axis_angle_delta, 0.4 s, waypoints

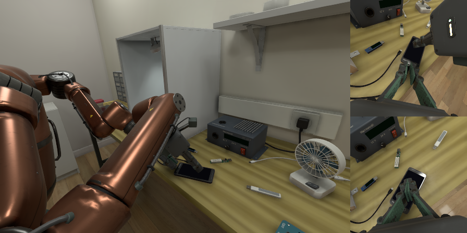R 304 -639 25, 33 -41 -85, -77 -63 1, 0. L 307 -541 22, 8 -69 -72, -99 -12 0, 9. Camera -140 -737 393, 87 33 -36, 33 -94 -7

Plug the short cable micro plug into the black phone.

right position: -0.1 0.3 -1.7; rotation: 0.89 0.44 0.07 1.9; gripper: 0.0
left position: -0.8 -0.1 0.1; rotation: -0.68 0.69 -0.25 0.2; gripper: 0.1
